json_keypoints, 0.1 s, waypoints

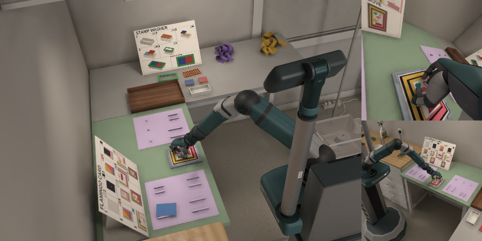R 517 469 18, -5 10 -99, 81 58 1, 16, tips 17 25 107, 17 69 108, 6 44 74. Base. Camera -705 620 1360, 74 -11 -67, -22 -97 -9
{"arm": {"points": [523.4, 457.9, 137.0, 502.3, 458.8, 17.5, 531.4, 479.8, 17.9], "thumb": [17.4, 25.3, 106.6], "index": [16.9, 68.7, 108.3], "middle": [6.1, 43.6, 73.6]}, "base": [0.0, 0.0, 0.000]}

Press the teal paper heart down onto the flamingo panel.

{"arm": {"points": [524.0, 458.5, 136.6, 503.1, 459.5, 17.1, 531.9, 480.3, 17.5], "thumb": [17.4, 25.4, 106.6], "index": [16.6, 68.6, 108.2], "middle": [6.1, 43.7, 73.7]}, "base": [-0.8, 0.0, 0.000]}
